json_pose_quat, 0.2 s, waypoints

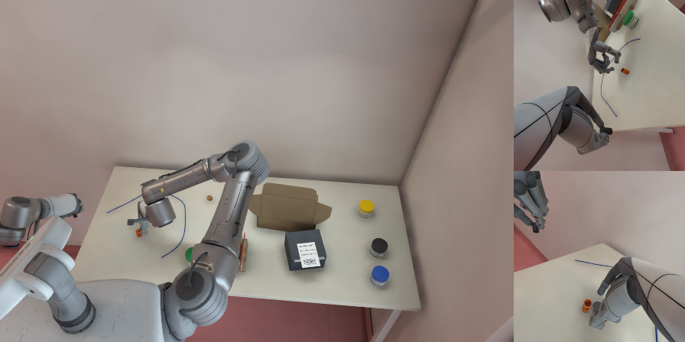R 571 -33 834, -2 31 -95, 99 15 3, 5, tips 17 35 122, 18 67 124, 7 47 80, -11 43 71. L 607 181 904, 49 11 -86, -30 95 -5, 4, tips 16 -35 134, 17 -64 136, 7 -47 74, -11 -45 66. Base. Camera -338 -274 2061, 67 -12 -74, -16 -99 2
{"right": {"position": [0.571, -0.033, 0.834], "rotation": [0.110, -0.642, -0.750, -0.111], "gripper": 0.005, "thumb": [0.017, 0.035, 0.122], "index": [0.018, 0.067, 0.124], "middle": [0.007, 0.047, 0.080], "ring": [-0.011, 0.043, 0.071]}, "left": {"position": [0.607, 0.181, 0.904], "rotation": [0.260, -0.154, 0.953, 0.014], "gripper": 0.004, "thumb": [0.016, -0.035, 0.134], "index": [0.017, -0.064, 0.136], "middle": [0.007, -0.047, 0.074], "ring": [-0.011, -0.045, 0.066]}, "base": [0.000, 0.000, 0.000]}

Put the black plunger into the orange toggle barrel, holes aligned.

{"right": {"position": [0.572, -0.033, 0.837], "rotation": [0.109, -0.644, -0.749, -0.111], "index": [0.019, 0.067, 0.124], "middle": [0.007, 0.047, 0.079]}, "left": {"position": [0.606, 0.180, 0.907], "rotation": [0.260, -0.152, 0.954, 0.013], "gripper": 0.000, "thumb": [0.018, -0.040, 0.133], "index": [0.018, -0.059, 0.134], "ring": [-0.011, -0.045, 0.065]}}
